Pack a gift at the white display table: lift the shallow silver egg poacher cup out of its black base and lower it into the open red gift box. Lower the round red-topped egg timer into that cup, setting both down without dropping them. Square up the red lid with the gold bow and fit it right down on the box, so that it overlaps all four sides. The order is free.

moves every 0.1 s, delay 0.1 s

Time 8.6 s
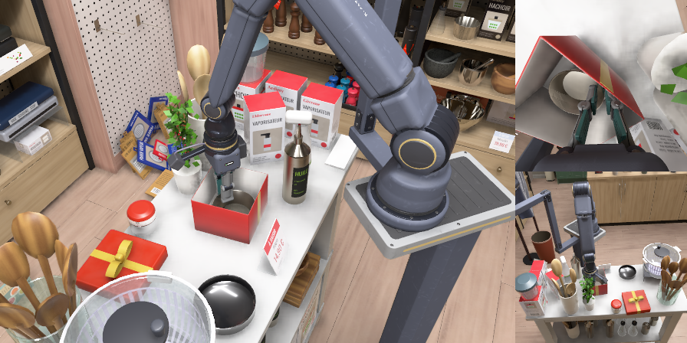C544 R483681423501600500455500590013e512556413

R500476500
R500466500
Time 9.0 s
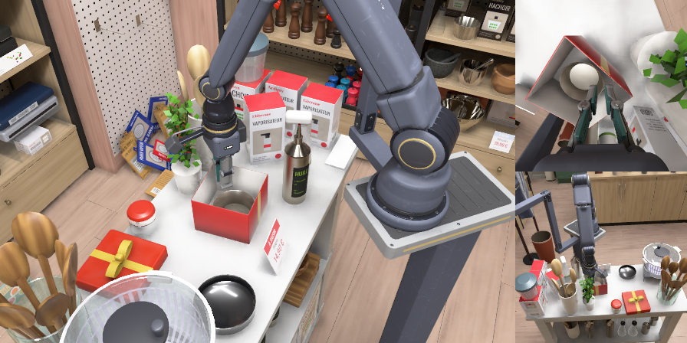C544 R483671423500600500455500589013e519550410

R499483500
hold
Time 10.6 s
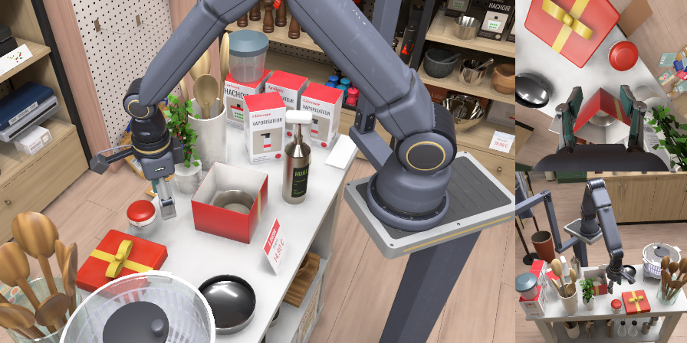C544 R456665402501600500462500592063e508555398

R470513516
R483511513500501501500
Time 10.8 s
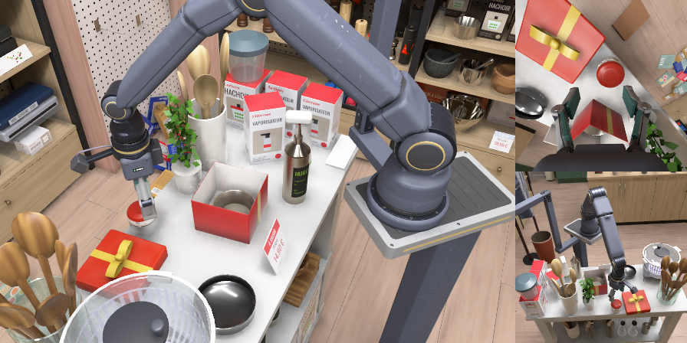C544 R445669406501600500464501593071e502562399

R492506508
hold
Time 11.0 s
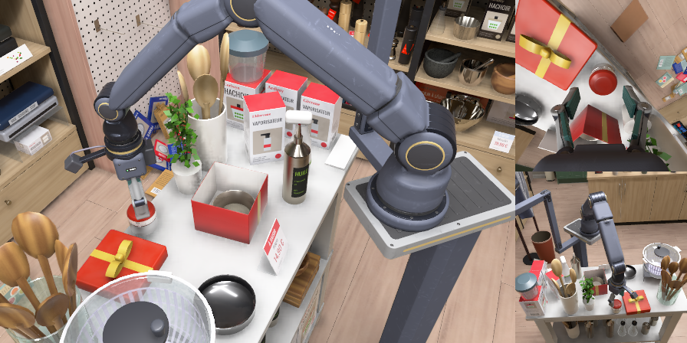C544 R442671408501600500465501594071e499566401

hold
R500500500
hold
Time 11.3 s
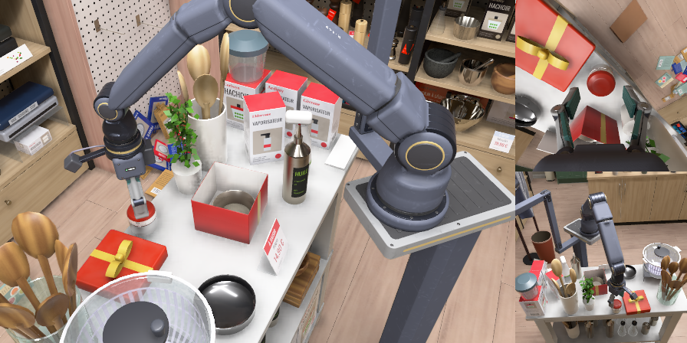C544 R442671409500600500465500594071e499566401

hold
R500508500
R501516500
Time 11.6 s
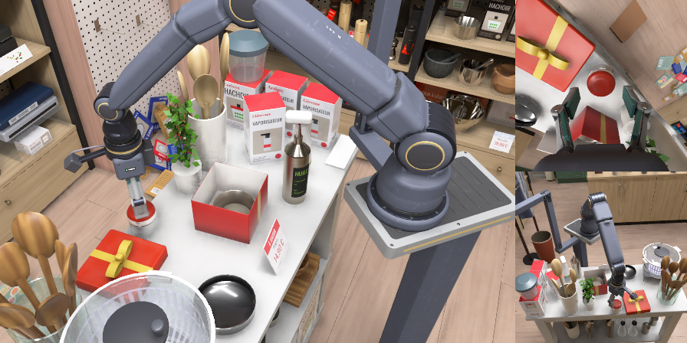C544 R442671409500600500465500594071e499566401

R501518500
R500516500
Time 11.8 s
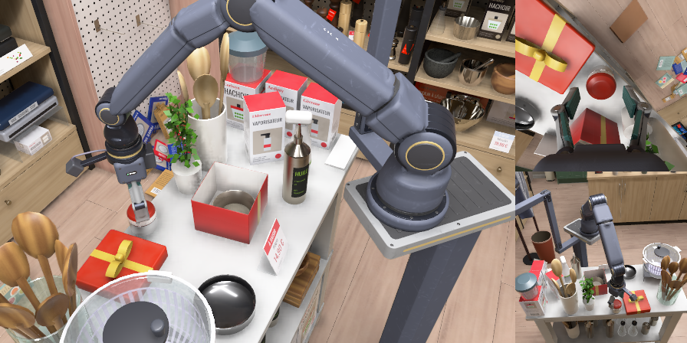C544 R442675409500600500465500594071e497568401

R500514500
R500510500
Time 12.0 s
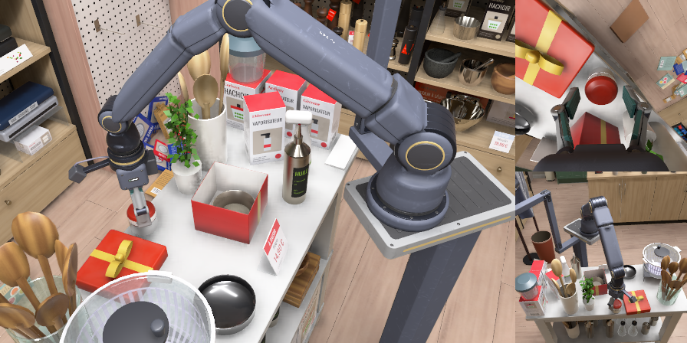C544 R442678409500600500465500594071e496570402

R500506500
hold
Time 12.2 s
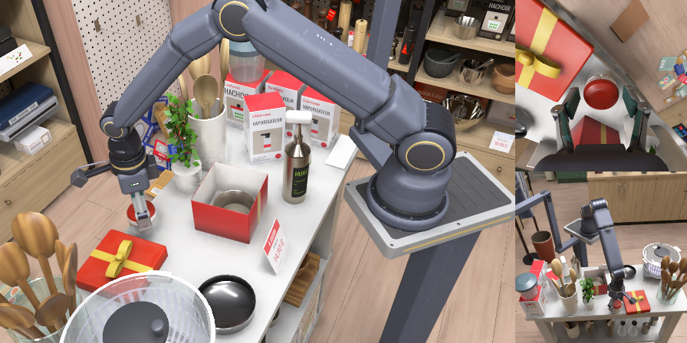C544 R442681409500600500465500594071e495572402

hold
hold
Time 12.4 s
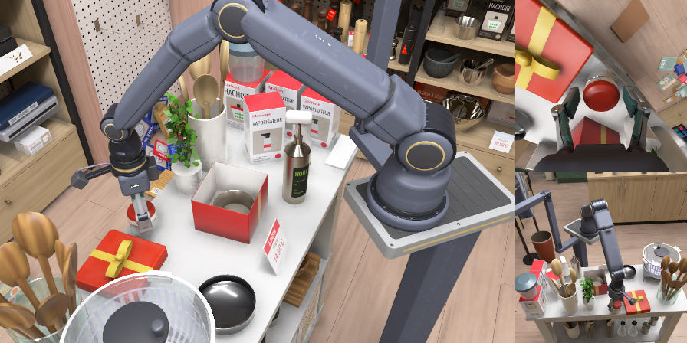C544 R442681409500600500465500594071e495572402

R500499500500500500471
hold
hold
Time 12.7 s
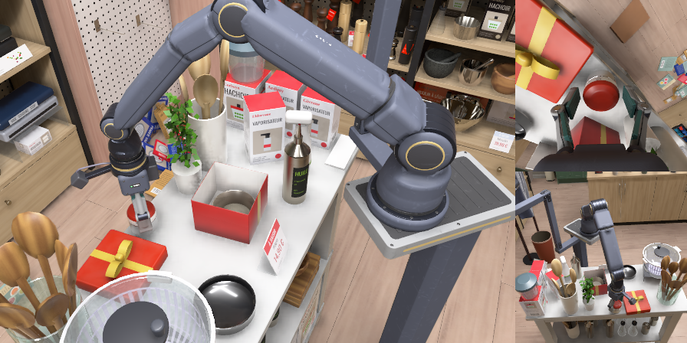C544 R442681409500600500465500594071e495572402

hold
hold
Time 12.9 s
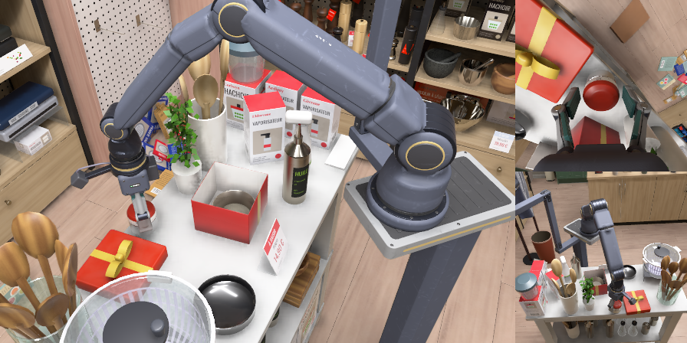C544 R442681409500600500465500594068e495572402

hold
hold
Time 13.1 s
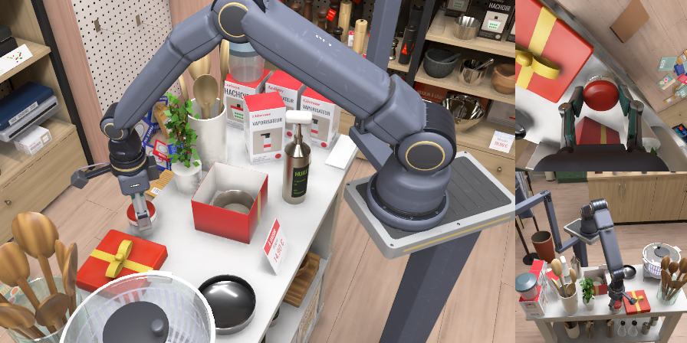C544 R442681409500600500465500594056e495572402

hold
hold
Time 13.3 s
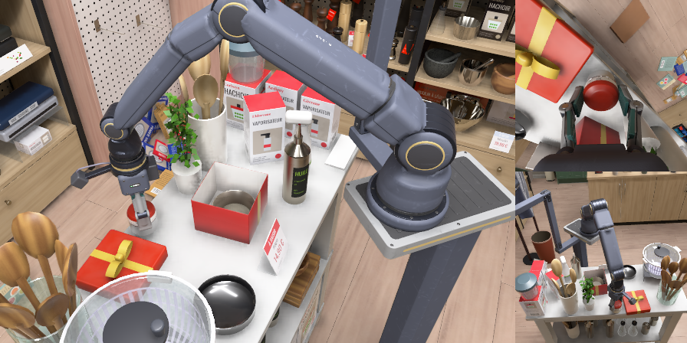C544 R442681409500600500465500594056e495572402

hold
R500497500
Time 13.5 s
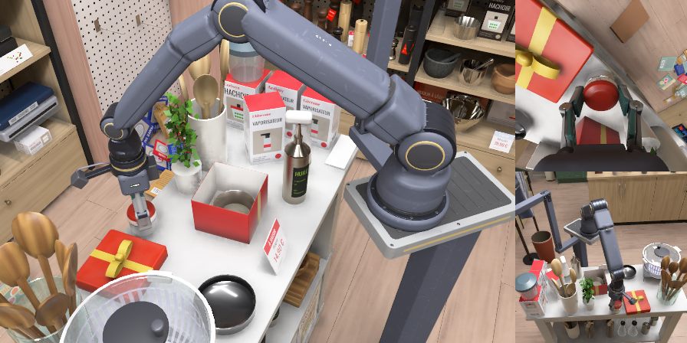C544 R442681409500600500465500594055e495572402

R500490500
R502478499500498500500
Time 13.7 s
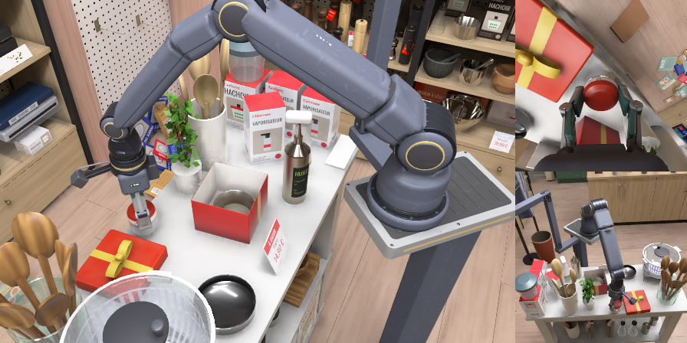C544 R442680409500600500465500594055e495572402

R506466497500494500500
R515459495500491500500
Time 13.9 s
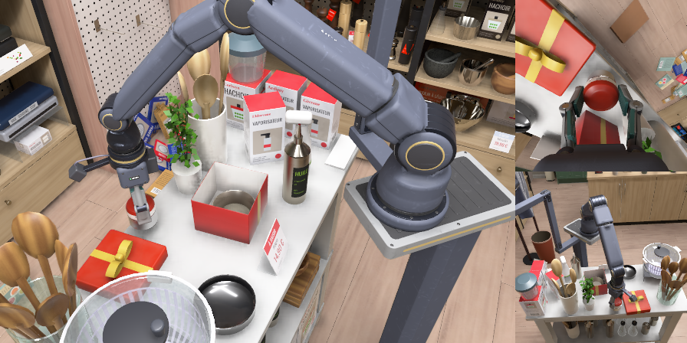C544 R443674408500600500462500593055e497569401

R527459492500489499500
R538466492500489499500
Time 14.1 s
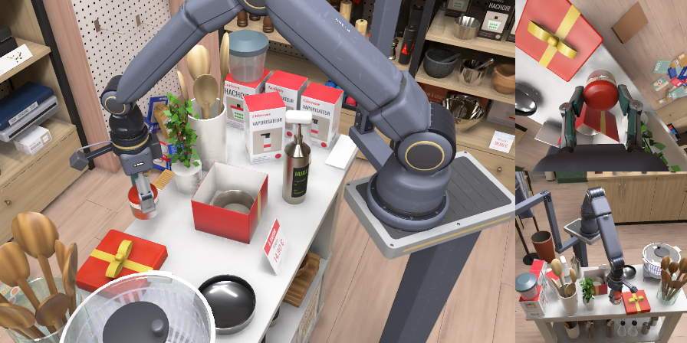C544 R447665407500600500455500590055e502562401

R546474496500489500500
R550482501500488500500
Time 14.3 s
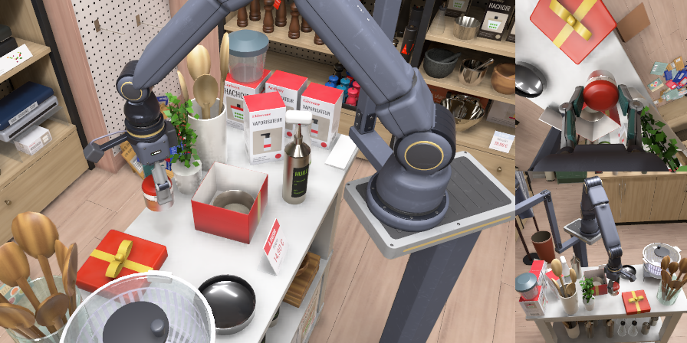C544 R456658405500600500448500585055e510554400

R553488507500488499500
R552494513500489499500
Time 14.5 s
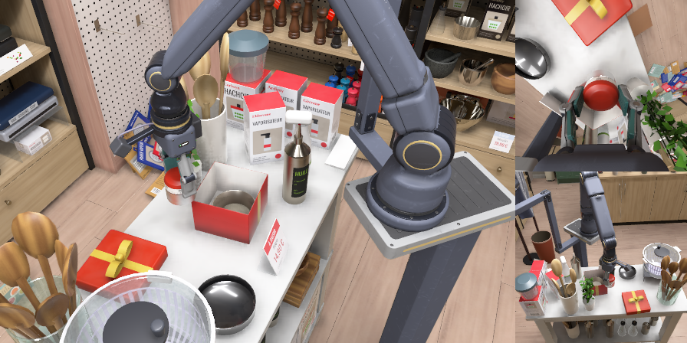C544 R465655406499600500442499581055e519547400

R548499519500490499500
R538504520500491499500
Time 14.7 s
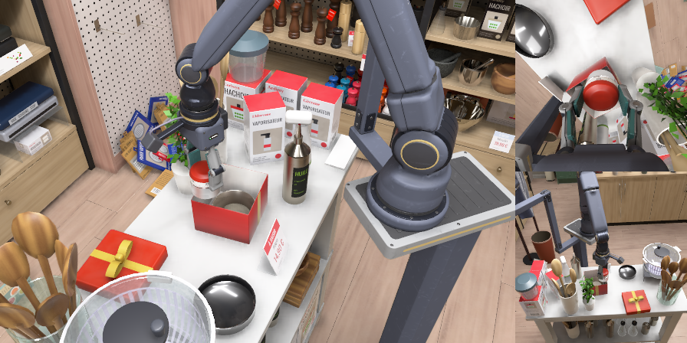C544 R479653410499600500434499575055e527542400

R524507515500493499500
R512507509500496499500
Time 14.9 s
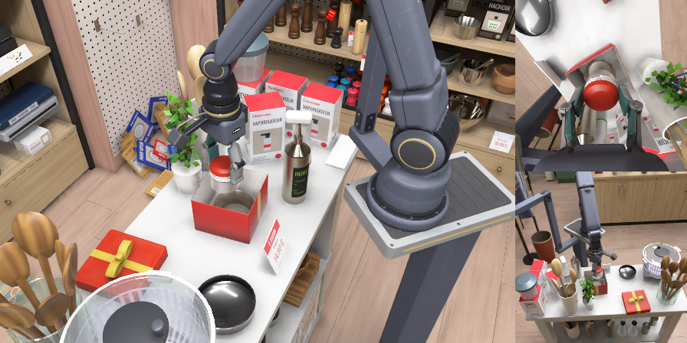C544 R486655414500600500429500571055e532540401

hold
hold
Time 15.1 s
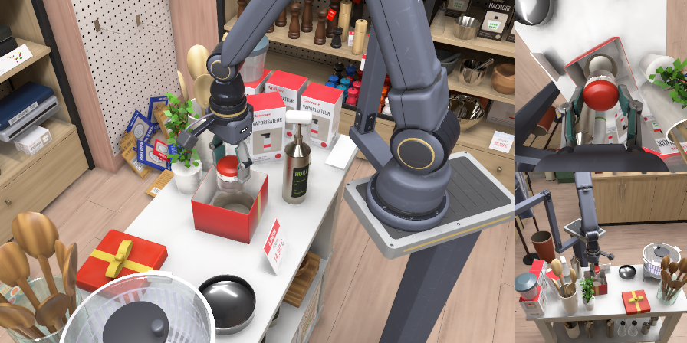C544 R488656415500600500427500569055e532540403

hold
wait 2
R499507500
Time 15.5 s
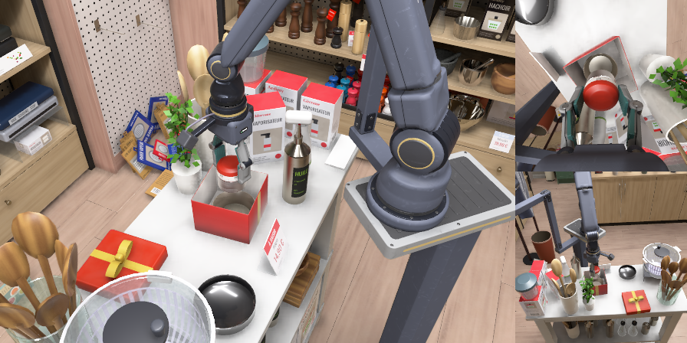C544 R488656415500600500428500569055e532541403

R499516499
R499525499
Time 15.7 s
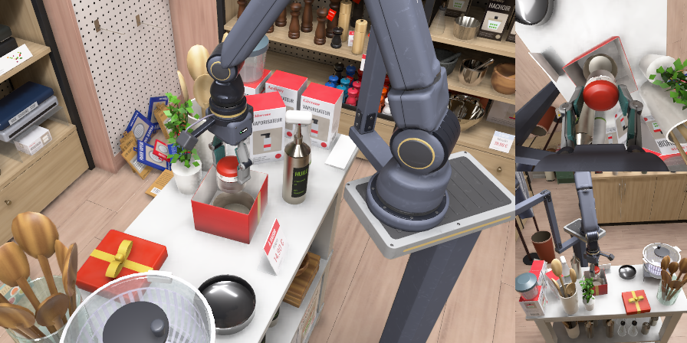C544 R488657415500600500428500569055e531541403

R500531500
R501533500
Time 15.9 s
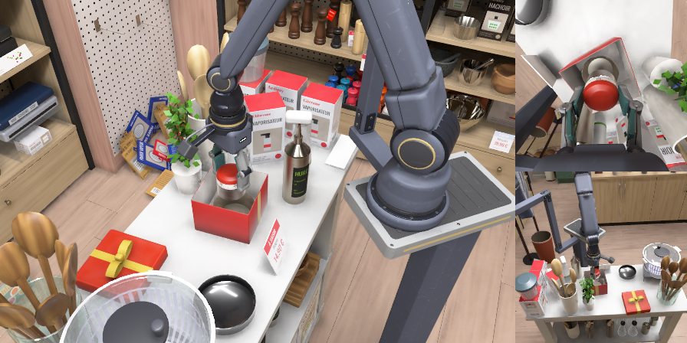C544 R487661415500600500428500569055e527544405

R500530500
R500522500
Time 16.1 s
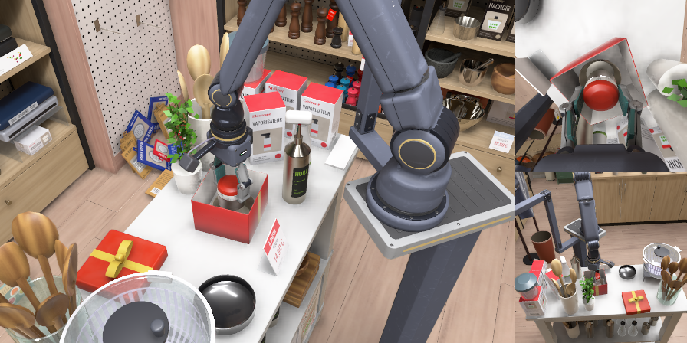C544 R488671415500600500428500569055e521548407

R500514500
R500510500
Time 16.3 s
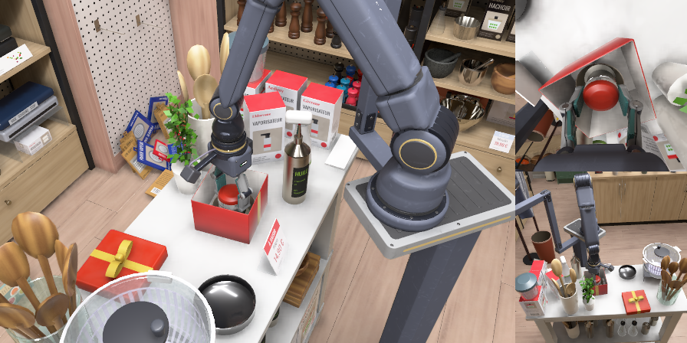C544 R488676415500600500428500569055e517551408

R500508500
hold
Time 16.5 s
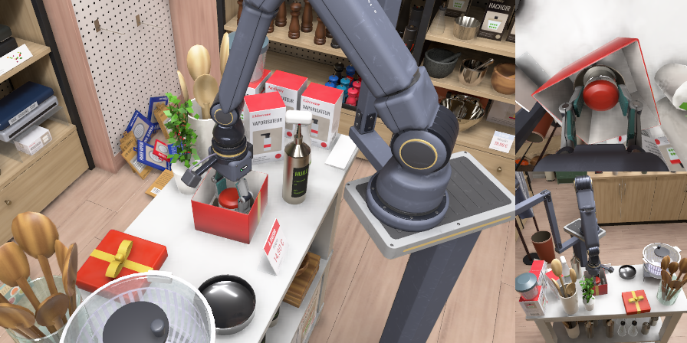C544 R488679415500600500428500569055e515553409

R500502500
hold
hold
R500503500500500500510
R500503500500500500507
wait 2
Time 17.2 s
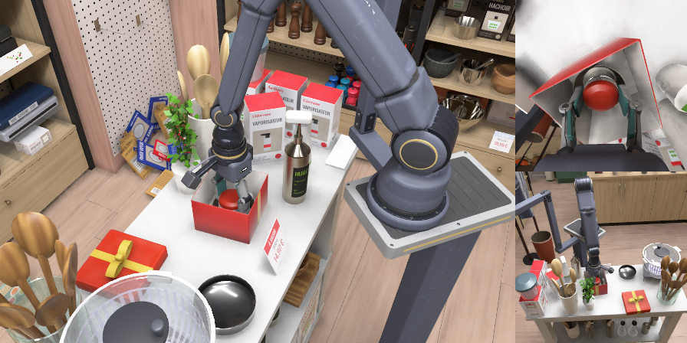C544 R487679415500600500428500569055e514553409

hold
hold
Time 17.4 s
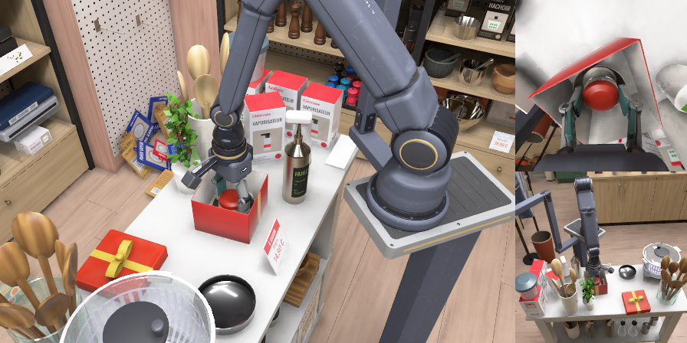C544 R488679415500600500428500569057e514553409

hold
hold
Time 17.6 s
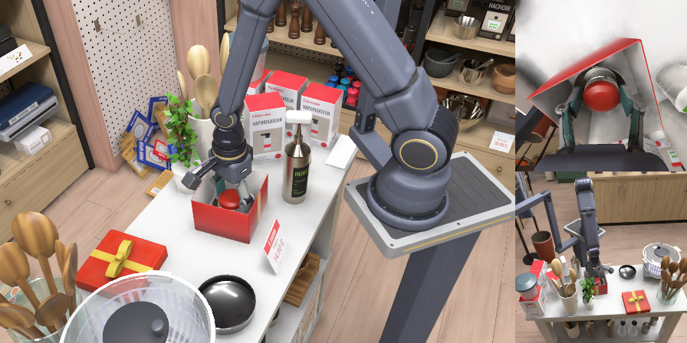C544 R487680415500600500428500569062e514553409

R500496500
R500488500
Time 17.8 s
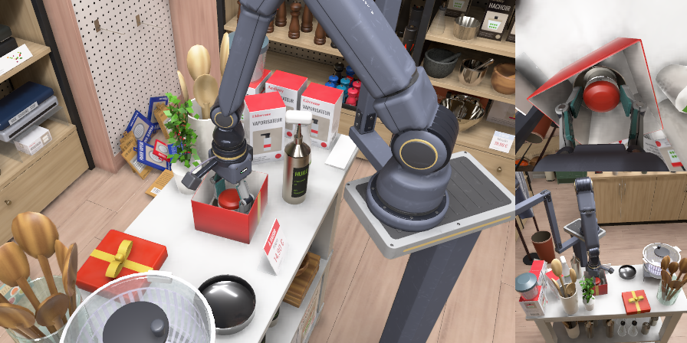C544 R487680415500600500428500569062e514553409

R500479500
R501471500
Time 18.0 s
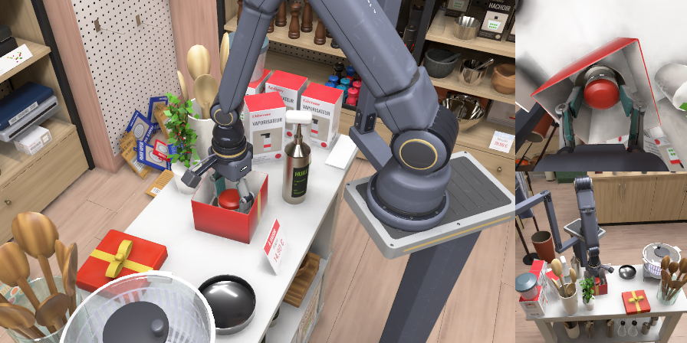C544 R487677415500600500428500569062e516552409

R496470497500498500500
R487475491500495500500
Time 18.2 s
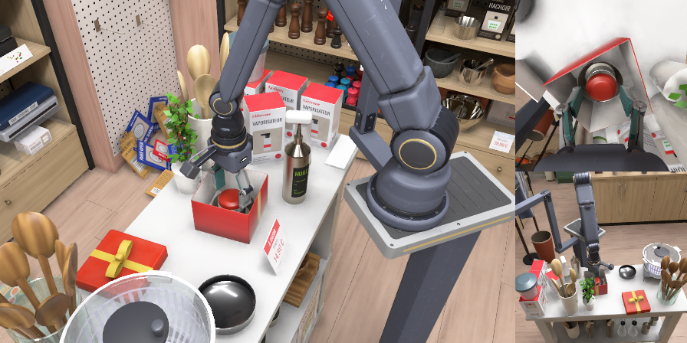C544 R488671415500600500428500569062e521548407

R477482485500492500500
R466490478500489500500
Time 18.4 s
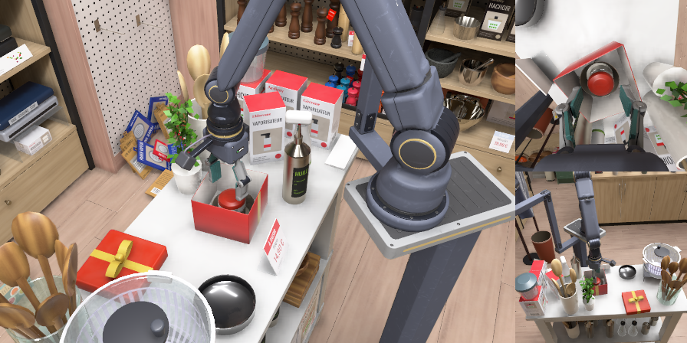C544 R486666414500600500426500567062e524545405

R460497474500488500500
R458501472500488500500
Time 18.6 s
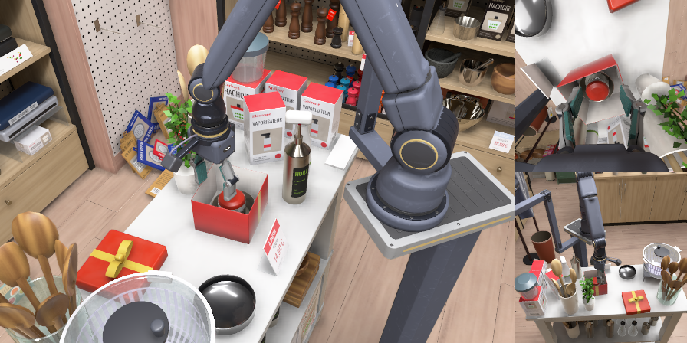C544 R478663409500600500420500560062e522546403

R458504473500488500500
R459506473499488500500
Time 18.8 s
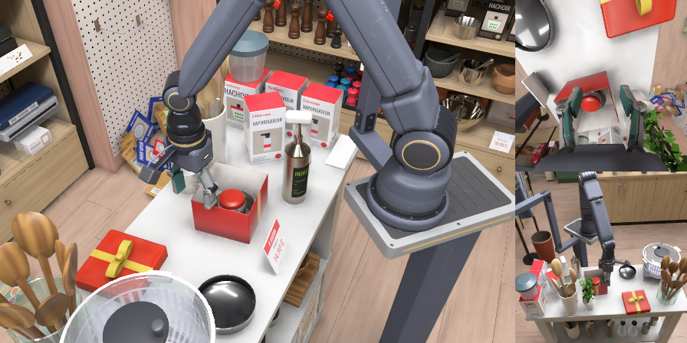C544 R471663404500600500416500554062e517549401

R459507473499488501500
R459509473500488501500
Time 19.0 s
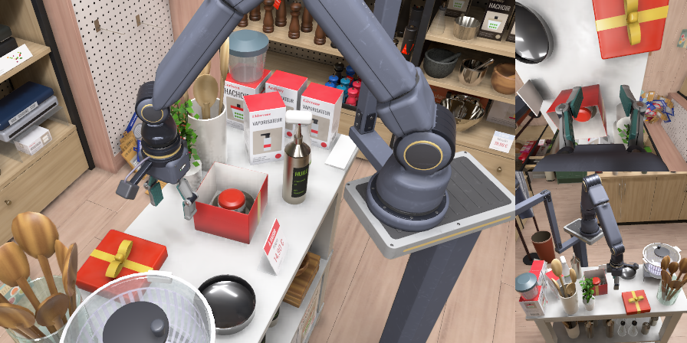C544 R462664398501600500411501546062e510553400

R461511474500489501500
R463512476500489501500
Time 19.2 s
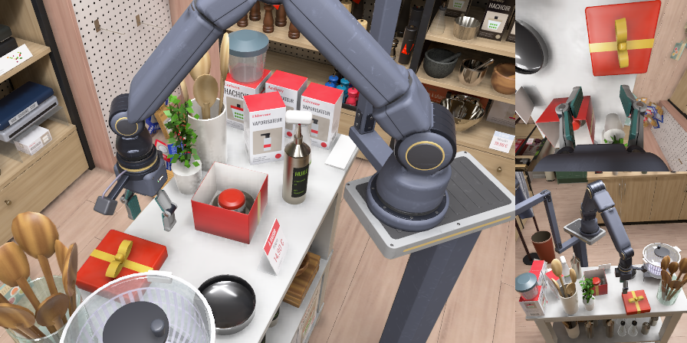C544 R450666390501600500406501535062e504559398

R471512481500491501500
R482512488500494501500
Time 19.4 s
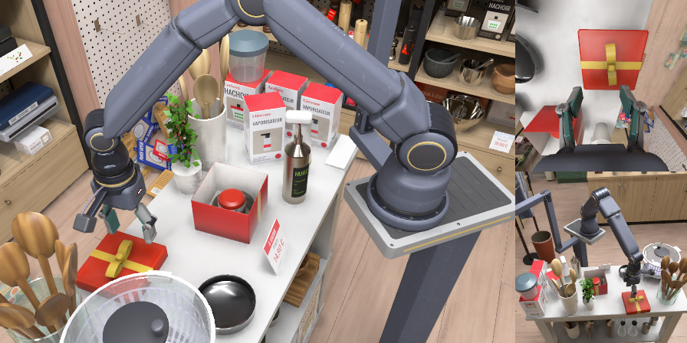C544 R442669385501600500404501527062e499565395

R490509494500497501500
hold
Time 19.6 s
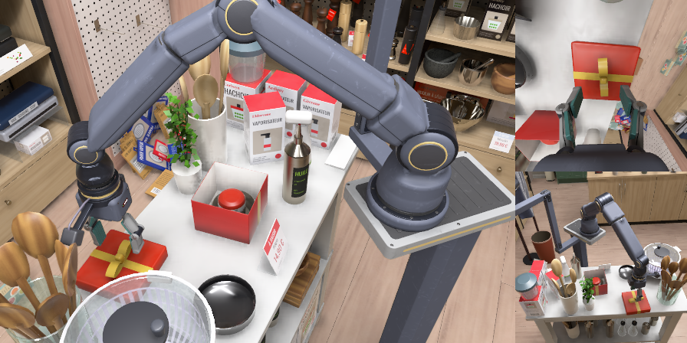C544 R438671382501600500403500523062e495569394

hold
R500500501500500500500
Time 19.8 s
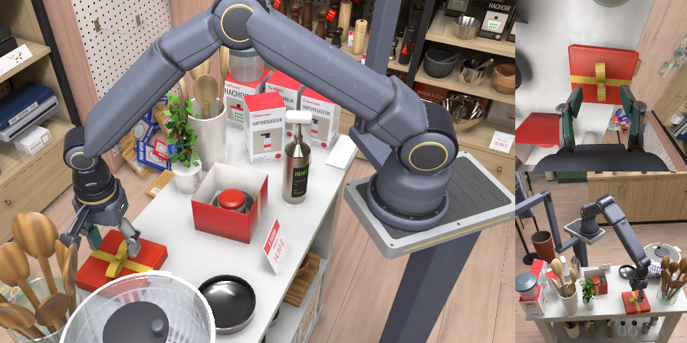C544 R437672381500600500402500522062e495570393

hold
hold
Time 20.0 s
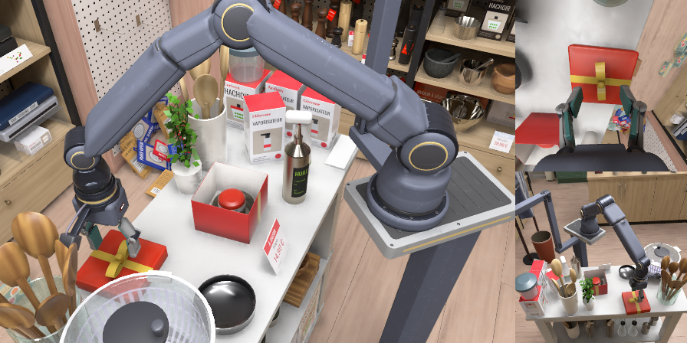C544 R437672381500600500402500522062e495570393

R500506500500500500470
R501512500
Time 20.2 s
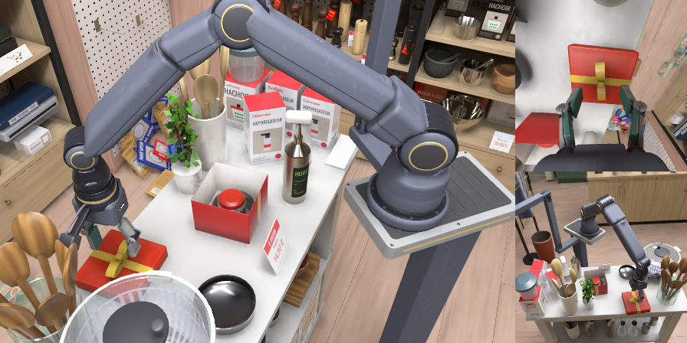C544 R437672381500600500402500521062e495570393

R501514501
R500514501
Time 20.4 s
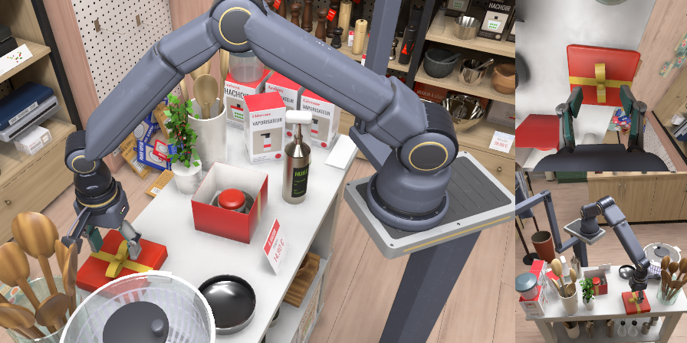C544 R437675381500600500402500521062e494572393

R500512500
R500509500
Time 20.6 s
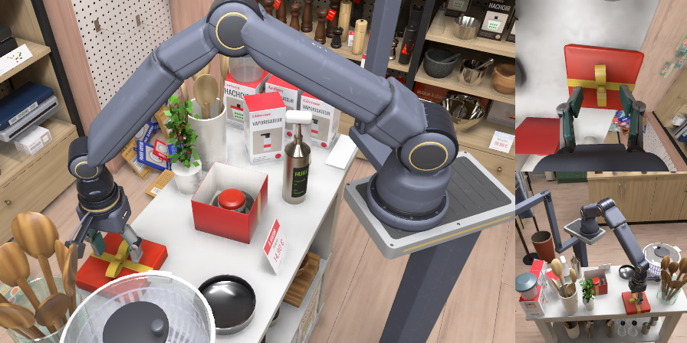C544 R437678381500600500402500521058e493573393

R500505500
hold
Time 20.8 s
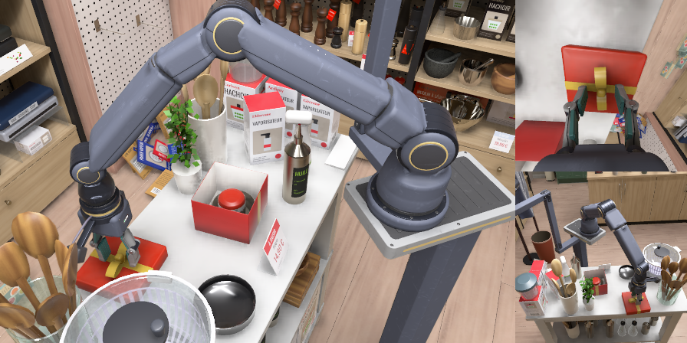C544 R437680381500600500402500522042e492575393

hold
hold
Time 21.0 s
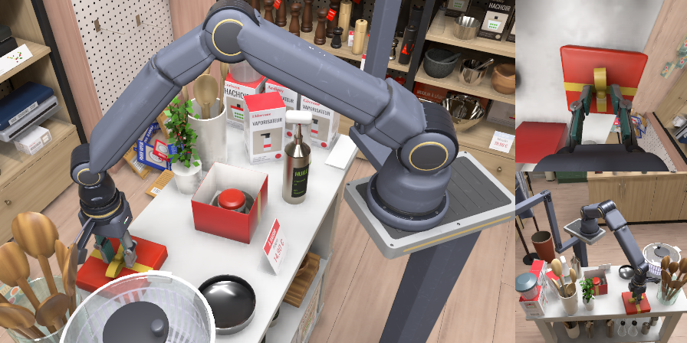C544 R437681381500600500402500522032e492575393

R500500500500500500468
hold
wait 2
